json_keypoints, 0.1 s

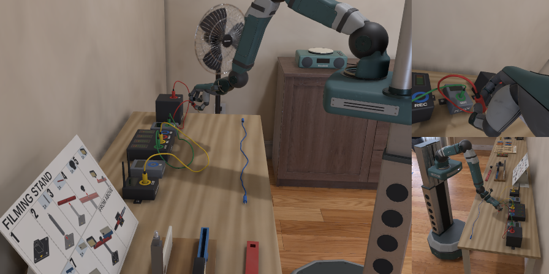R 692 -54 131, 41 17 -90, 86 -41 31, 3, tips 18 33 106, 18 59 108, 7 45 63. Base. Camera -105 1453 698, 41 -83 -38, -90 -44 1
{"arm": {"points": [643.0, -74.6, 238.7, 681.7, -49.1, 127.4, 701.7, -58.6, 134.6], "thumb": [18.0, 33.5, 106.2], "index": [18.3, 58.6, 107.5], "middle": [6.6, 44.9, 62.8]}, "base": [0.0, 0.0, 0.000]}

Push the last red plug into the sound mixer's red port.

{"arm": {"points": [647.0, -61.6, 235.5, 692.7, -23.0, 131.0, 709.1, -33.1, 136.4], "thumb": [18.3, 38.4, 103.2], "index": [19.7, 52.8, 104.5], "middle": [6.6, 44.7, 62.9]}}
